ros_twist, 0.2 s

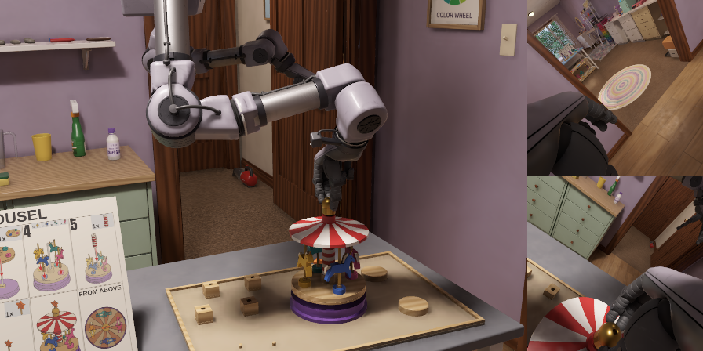R 316 -283 235, 0 0 -100, -24 97 0, 25, tips 15 24 124, 22 65 125, 5 64 125, -11 40 66, -27 38 59. L 359 351 311, 7 0 -100, -100 -2 -7, 96, tips 15 12 123, 26 -105 124, 5 -106 125, -16 -106 122, -40 -102 103. Base. Camera 139 -1402 612, 4 96 -28, 100 -5 -2

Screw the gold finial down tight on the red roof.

right_twist: {linear: {x: -0.001, y: 0.001, z: -0.004}, angular: {x: 0.00, y: 0.00, z: -0.52}}
right_gripper: {position: 0.018}
right_thumb: {thumb_x: 0.004, thumb_y: 0.040, thumb_z: -0.005}
right_index: {index_x: 0.000, index_y: -0.024, index_z: -0.004}
right_middle: {middle_x: 0.000, middle_y: 0.002, middle_z: -0.003}
right_ring: {ring_x: 0.000, ring_y: 0.000, ring_z: -0.005}
right_little: {little_x: 0.001, little_y: 0.000, little_z: -0.005}
left_twist: {linear: {x: 0.000, y: 0.000, z: 0.000}, angular: {x: 0.00, y: 0.00, z: 0.00}}
left_gripper: {position: 0.096}
left_thumb: {thumb_x: 0.000, thumb_y: 0.000, thumb_z: 0.000}
left_index: {index_x: 0.000, index_y: 0.000, index_z: 0.000}
left_middle: {middle_x: 0.000, middle_y: 0.000, middle_z: 0.000}
left_ring: {ring_x: 0.000, ring_y: 0.000, ring_z: 0.000}
left_little: {little_x: 0.000, little_y: 0.000, little_z: 0.000}
cmd_vel: {linear: {x: 0.000, y: 0.000}, angular: {z: 0.00}}
